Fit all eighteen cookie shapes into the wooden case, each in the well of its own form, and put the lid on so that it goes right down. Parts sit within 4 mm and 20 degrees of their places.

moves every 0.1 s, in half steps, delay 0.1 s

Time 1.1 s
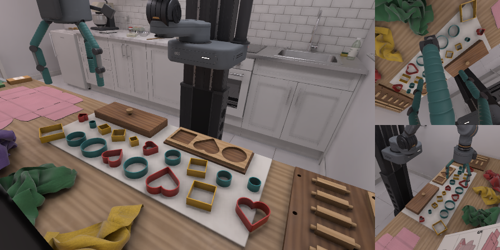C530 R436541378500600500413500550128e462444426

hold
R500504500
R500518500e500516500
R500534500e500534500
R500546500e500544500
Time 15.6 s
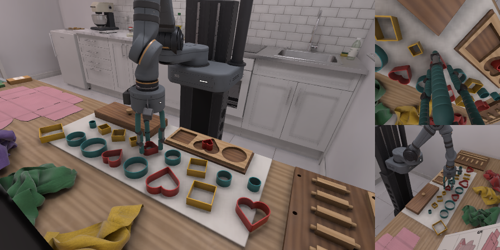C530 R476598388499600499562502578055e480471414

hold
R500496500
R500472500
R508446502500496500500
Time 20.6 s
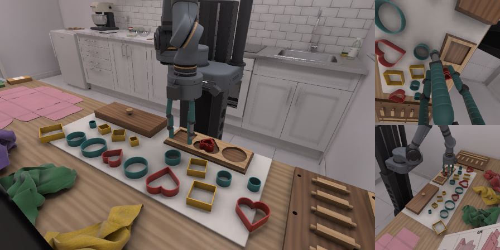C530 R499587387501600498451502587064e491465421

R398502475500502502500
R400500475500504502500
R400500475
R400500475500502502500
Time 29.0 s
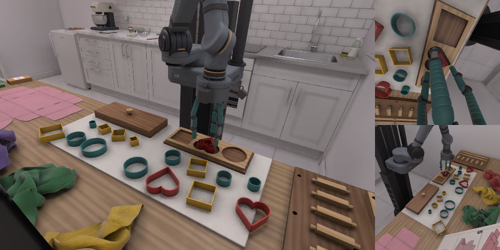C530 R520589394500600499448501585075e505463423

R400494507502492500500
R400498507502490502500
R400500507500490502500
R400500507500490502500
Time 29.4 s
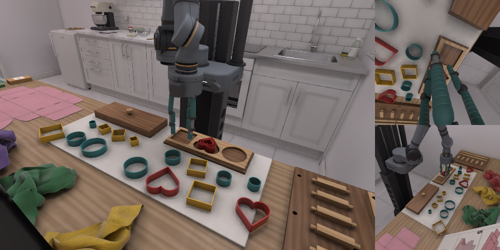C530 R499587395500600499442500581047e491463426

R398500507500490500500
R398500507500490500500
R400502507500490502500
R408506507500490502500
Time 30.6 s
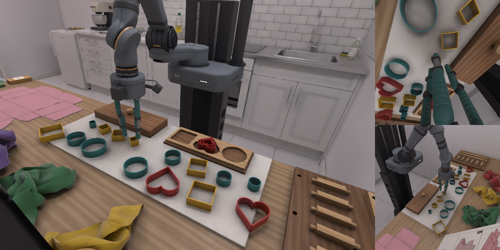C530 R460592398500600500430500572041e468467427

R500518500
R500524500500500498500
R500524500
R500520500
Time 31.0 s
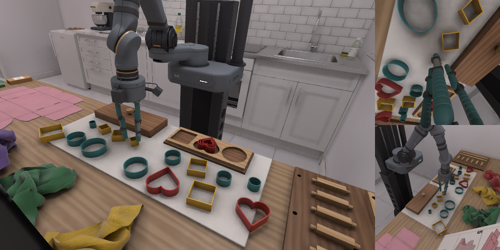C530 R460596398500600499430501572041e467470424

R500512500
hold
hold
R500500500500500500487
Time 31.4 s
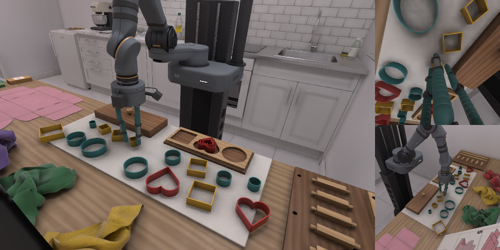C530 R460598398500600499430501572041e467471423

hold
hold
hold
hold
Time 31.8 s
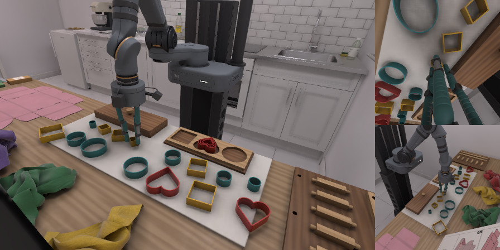C530 R460598398500600499430501572032e466471423

hold
R500500500500500500495
hold
R500496500
R500474500
R506450502500498500500
R534440508500490500500
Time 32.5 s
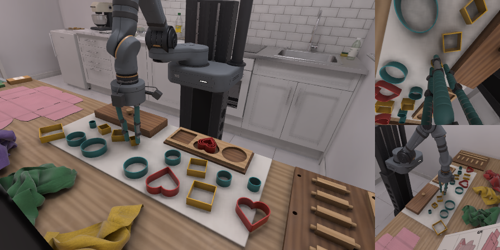C530 R460595398500600499430501572032e468467427

R564444513500480500500
R588464517500472500500
R602484521502468500500e554484521
R604496522502468500500e548496515
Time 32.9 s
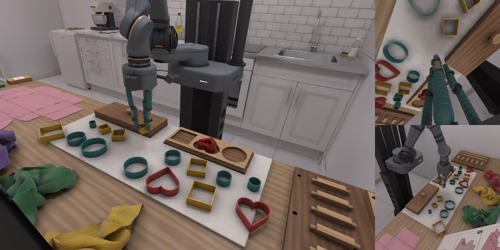C530 R475585401500600498420501560032e479461435

R602502521502468498500e542502515
R598506521500466498500e542508511
R590510519500468498500e542506505
R570516513502472496500e534510490
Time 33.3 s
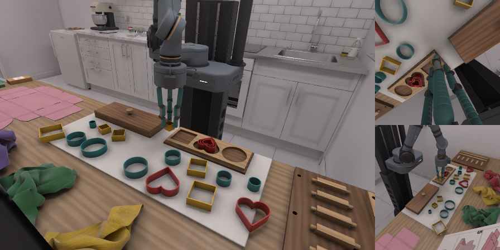C530 R496585405499600498408500539032e489462437

R546524509502476496500e524516484
R520518502500486498500e510512494
Re502506500
hold
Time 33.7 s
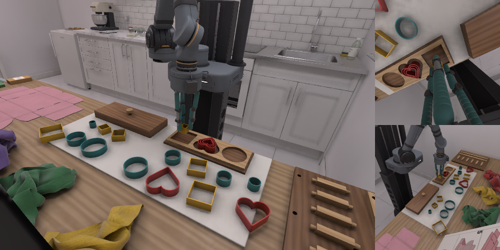C530 R504589407500600499403500525032e492464435

hold
R500504500502500500500
R502510500502498498500
R502518500502498498500
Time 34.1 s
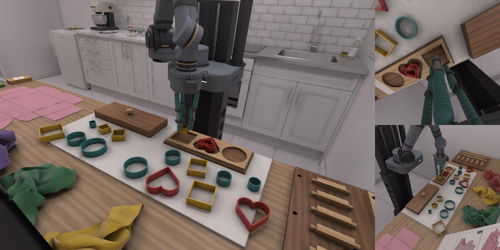C530 R504589407501600500403501525032e492464434

R500526500
R498528500
R500524500
R500516500
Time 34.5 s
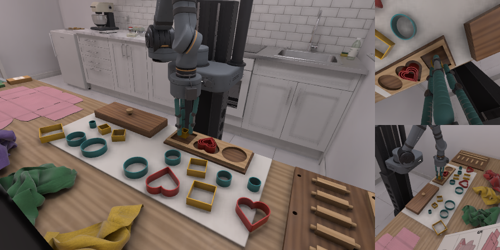C530 R504595407501600500403501525032e494468430

R500510500500500500510
R500504500500500500507
hold
hold
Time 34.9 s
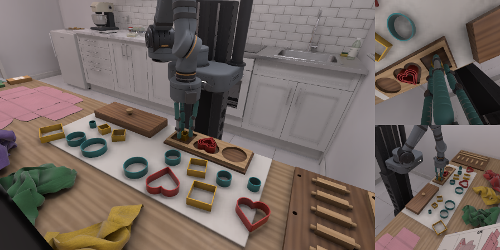C530 R504596407501600500403501525039e494469429

hold
hold
R500472500
R496446500
R470436504500498500500
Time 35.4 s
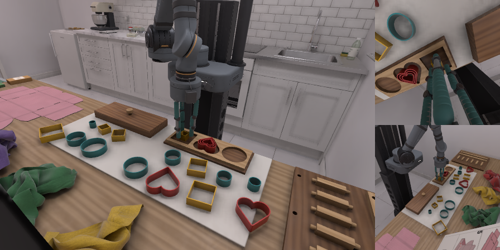C530 R505592407501600500403501525039e492465433

R438442507500496500513
R410462511500494500500
R396484512500494502500
R392496512500492502500
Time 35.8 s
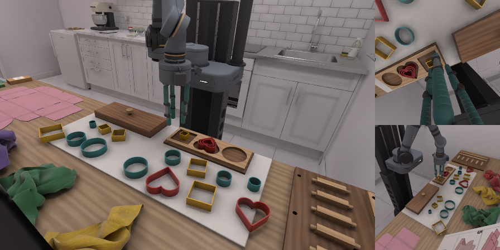C530 R490582409502600500402502521050e481460443

R392500510500492502500
R390500510500492502500
R390500512500492502500
R390500512500492502500
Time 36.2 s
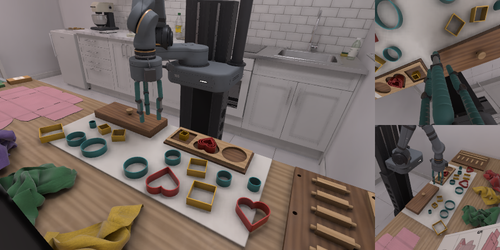C530 R467582411501600500401501515052e469461447

R392500512500492502500
R392502510500492502500
R392508510500492502500
R402520511500492504500
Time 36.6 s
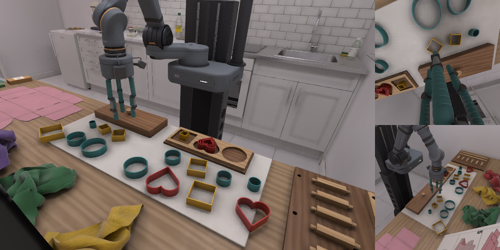C530 R444582414501600500400501509052e457464449

R418532509500492504500
R450542505500494502500
R478544502500496502500
R494528500
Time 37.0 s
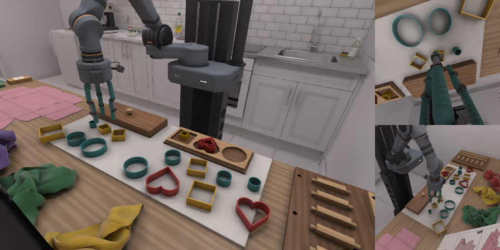C530 R429590416501600500400501504052e448470446

hold
R502500500
hold
hold
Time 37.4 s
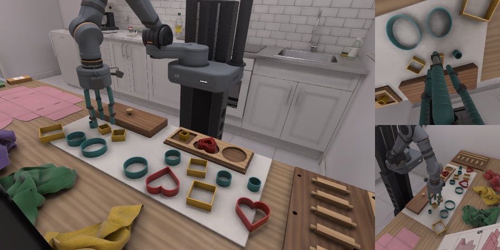C530 R429592416500600500400500504052e448471445

R502508500
R502516500
R502524500
R500526500
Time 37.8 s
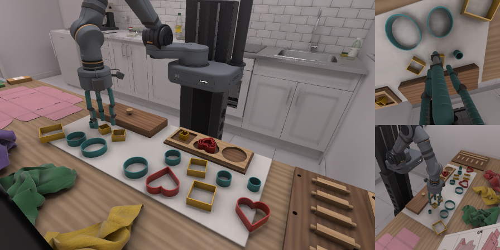C530 R429594416500600500400500504052e447473444

R500520500
R500512500
hold
hold
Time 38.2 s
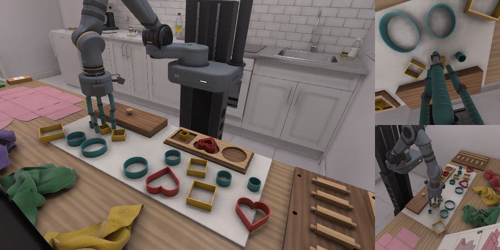C530 R429598416500600500400500504052e446474442

R500500500498500498488
hold
R498500502500500500500
R500500500
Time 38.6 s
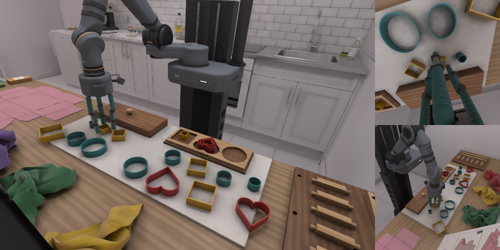C530 R429598416501600499400501504043e446474443

R500500500500500500494
R500500500
R500496500
R500474500
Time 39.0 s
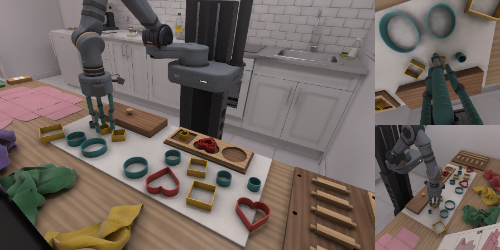C530 R429598416501600499400501504042e446474443

R506452500
R532438496500496500500
R562440493502494500500
R586460489502492500500
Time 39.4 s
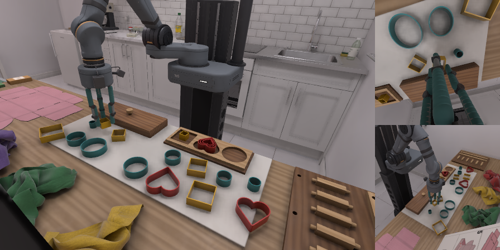C530 R433588415500600499400500502042e454466448

R598482489502490500500
R604494490502488498500
R604498488500488498500e550492493
R606502488500488498500e550494491
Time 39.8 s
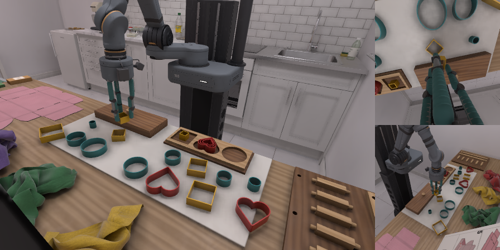C530 R454584413500600500400500495042e466462447

R606502490500488498500
R604500488500490496500
R604500486500490496500
R604502488500488498500
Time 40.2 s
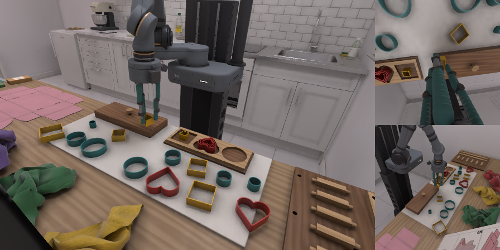C530 R476584410500600499401500486042e477461444

R604502488500488498500
R598506487500488498500
R588510489500490498500
R564520493500492498500
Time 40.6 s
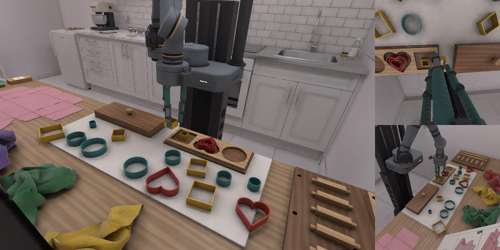C530 R498585407500600500403500478042e489462438

R540524495500492498500
R516518498
R504506500
hold
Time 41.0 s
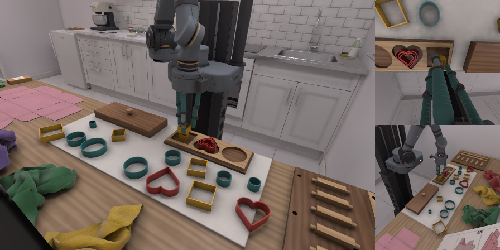C530 R506589406501600500404501473042e493464434

hold
R498504498
R498510498
R498518500
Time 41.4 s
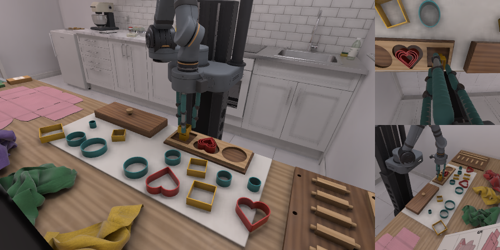C530 R506589406501600500404501474042e493464434

R500526500500498500500
R500528500
R500524500
R500516500
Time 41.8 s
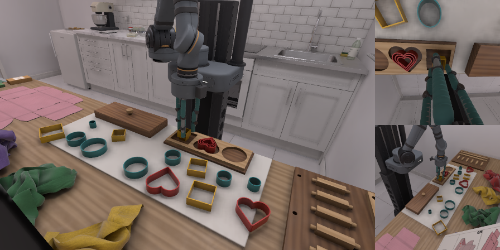C530 R505594406501600500404501473042e495468429

R500510502500500500510
R500504500500500500507
hold
hold
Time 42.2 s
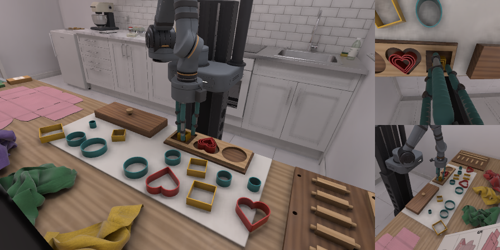C530 R505596406501600500404501473049e495468428

hold
hold
R500476500
R496452500
R470448502500498500500
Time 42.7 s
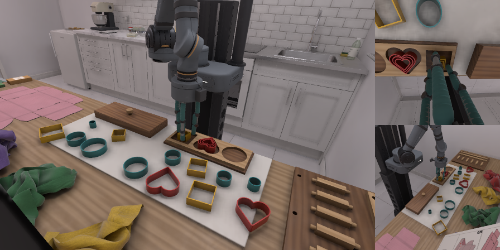C530 R505593406501600500404501473049e493465432

R438462501500496500513
R414478501500496500500
R404490501500496500500
R400498501500494502500
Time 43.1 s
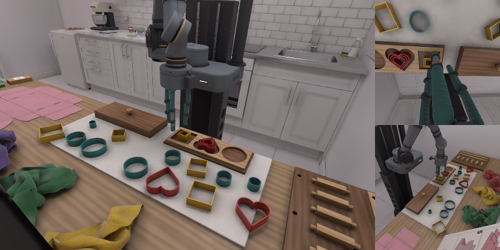C530 R492586407501600500405501470061e482462439

R398500501500494502500
R398500501500494502500
R400500501500494502500
R400502501500494502500
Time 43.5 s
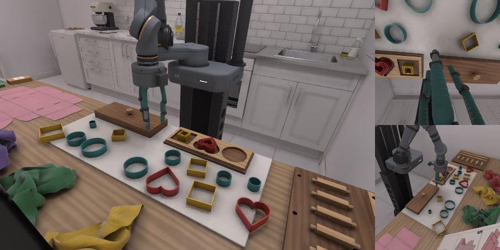C530 R470586407501600500406501466062e470463441

R402504501500494502500
R408512501500494502500
R420520501500494502500
R444528499
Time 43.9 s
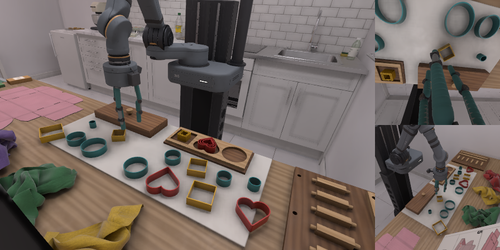C530 R449587407501600500408501462062e459467441

R472532498498498502500
R490522498
R498506500500498502500
R500500502
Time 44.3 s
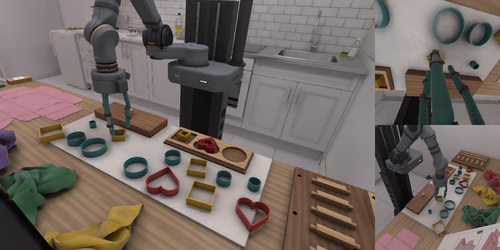C530 R443592407501600499408501460062e456470439

hold
R500502500
R500508500
R500516500
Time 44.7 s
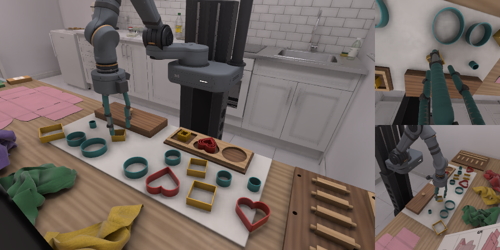C530 R443593407500600500408500460062e456470438

R500522500
R500524500
R500520500
R500512500
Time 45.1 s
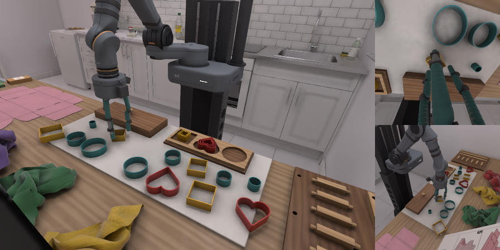C530 R443597407500600500408500460062e455473435

hold
hold
R502500500500500500488
hold
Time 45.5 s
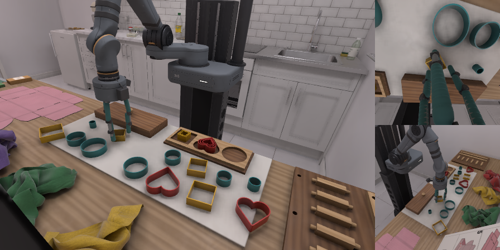C530 R443598407500600500408500460062e455474435

hold
hold
hold
hold
R500498500500500500495
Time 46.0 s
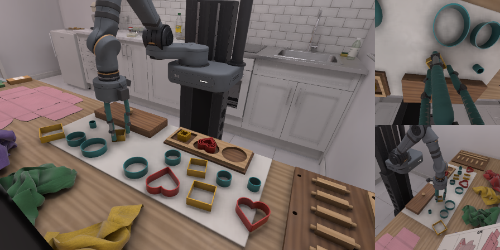C530 R444599407500600500408500460054e455474435

hold
R500496500
R500472500
R506446500500502500500
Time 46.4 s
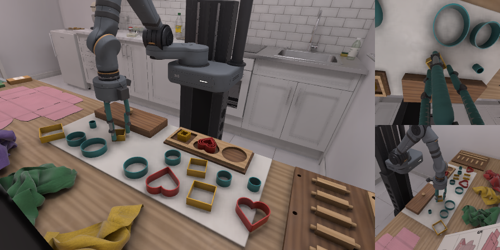C530 R444598407500600500408500460053e455472436

R538436501500512500500e535464541
R572442501502522500500
R598462501502528500500
R610484500502530498500
